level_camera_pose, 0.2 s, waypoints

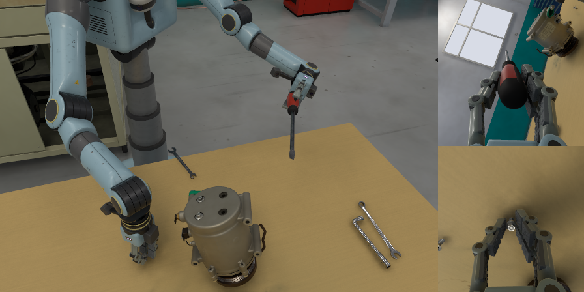R -179 806 503, -1 100 1, 47 0 88, 15. L 217 571 853, -36 -14 -92, -27 96 -4, 30. Camera 824, 1 65 76, 100 -1 0
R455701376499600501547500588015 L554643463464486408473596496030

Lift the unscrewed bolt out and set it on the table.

R455701376499600500546500589027 L554643463463485408473596495001
